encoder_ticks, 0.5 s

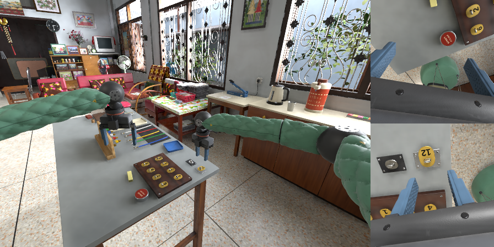R joints 90 27 -96 80 -89 84 -81, 907 -79 102, -1 0 -100, -72 -70 1, 48. L joints 95 53 -84 105 -85 98 -127, 764 282 268, 0 0 -100, 0 -100 0, 110. Torso joints 583. Camera 158 4 617, 92 1 -40, 1 -100 0
3077,2356,951,2961,1038,3002,1126,48,3128,2649,1091,3246,1081,3168,602,110,583

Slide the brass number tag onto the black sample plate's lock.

3057,2341,945,2936,1021,2980,1166,48,3128,2649,1091,3246,1081,3168,603,110,583
